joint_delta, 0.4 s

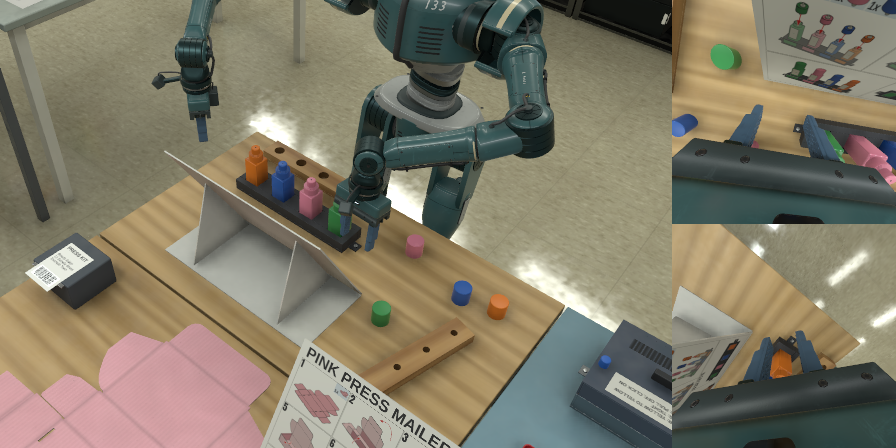R joints 92 53 -102 91 -88 79 77, 498 -299 1012, 0 2 -100, -64 -77 -1, 33. L joints 89 37 -106 94 -97 71 -123, 501 172 976, 10 0 -100, -4 -100 -1, 57. Torso joints 499. Base. Camera 1377 774 2050, -57 -43 -70, -63 77 4

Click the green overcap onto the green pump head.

R499500500500500499500500 L456530495311567481365500 B500500500
